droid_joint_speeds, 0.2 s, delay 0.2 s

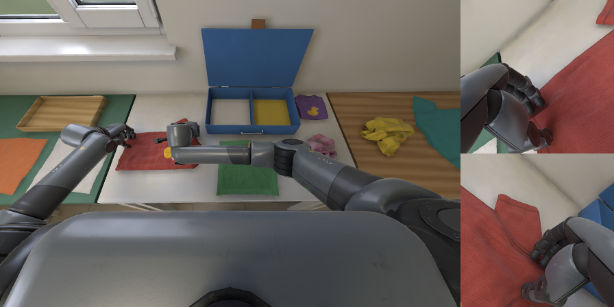R joints 50 1 -80 76 11 -79 90, 499 183 18, 0 0 -100, 100 2 0, 34, tips 17 21 124, 26 71 125, 6 71 125, -15 71 121. L joints -14 59 -7 105 43 -43 20, 490 464 18, 0 0 -100, -100 -1 0, 33, tips 17 -21 123, 26 -71 125, 6 -71 125, -15 -71 121. Torso joints 671. Base. Head 0 63. Camera 112 0 626, 46 0 -89, 0 -100 0

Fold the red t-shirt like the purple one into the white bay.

[-0.01, 0.00, -0.01, 0.03, -0.01, -0.02, 0.01, 0.81, -0.001, 0.014, 0.000, -0.002, -0.017, 0.000, 0.000, -0.015, 0.000, 0.001, -0.015, 0.000, -0.05, 0.01, 0.02, 0.04, -0.01, 0.01, 0.01, 0.78, 0.000, -0.014, 0.000, -0.006, 0.014, 0.000, 0.000, 0.015, 0.000, 0.001, 0.015, 0.000, 0.000, 0.000, 0.000, 0.00, 0.00, 0.00]
